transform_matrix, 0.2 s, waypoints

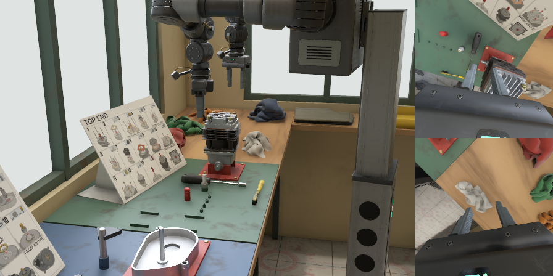R 489 -312 1082, 0 0 -100, 98 -20 0, 52. L 462 85 1051, 0 0 -100, 33 -94 0, 33. Base. Camera -250 1547 1435, 41 -87 -28, -91 -42 -1
right matrix: 0.199 0.980 0.001 0.489 0.980 -0.199 0.000 -0.312 0.001 0.001 -1.000 1.082; gripper: 0.052
left matrix: 0.943 0.333 0.003 0.462 0.333 -0.943 0.004 0.085 0.004 -0.003 -1.000 1.051; gripper: 0.033
base: 0.000 0.000 0.000

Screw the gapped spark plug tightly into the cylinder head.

right matrix: 0.199 0.980 0.001 0.489 0.980 -0.199 -0.001 -0.311 -0.001 0.001 -1.000 1.083
left matrix: 0.805 0.594 0.002 0.444 0.594 -0.805 0.005 0.119 0.004 -0.003 -1.000 1.008
